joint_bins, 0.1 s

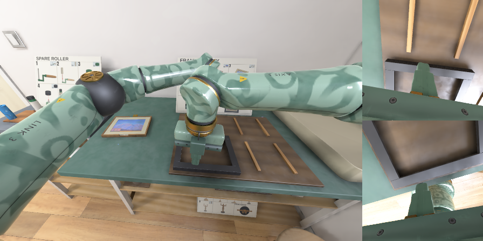R joints 131 7 -97 97 -101 100 -128, 482 38 71, 0 1 -100, 8 -100 -1, 0. L joints 123 7 -96 57 -115 113 17, 662 54 72, 0 1 -100, 8 -100 -1, 0. Torso joints 124. Base. Camera 259 22 368, 79 21 -58, 26 -97 0

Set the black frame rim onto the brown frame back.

129 134 127 135 128 127 124 0 128 124 128 122 128 128 131 0 128 128 128 128
